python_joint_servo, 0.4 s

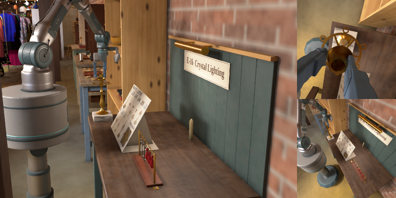R joints -33 35 101 0 43 142, 497 299 291, -1 0 -100, 95 -33 0, 40. Torso joints 414. Base. Camera -263 -1781 681, 45 86 -24, 89 -46 0
arm.servo_j([-0.571, 0.619, 1.771, -0.001, 0.756, 2.474])
arm.gripper.move(0.040)
torso.move(0.414)
base.move(0.000, 0.000, 0.000)

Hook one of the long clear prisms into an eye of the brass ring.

arm.servo_j([-0.567, 0.623, 1.762, 0.000, 0.763, 2.469])
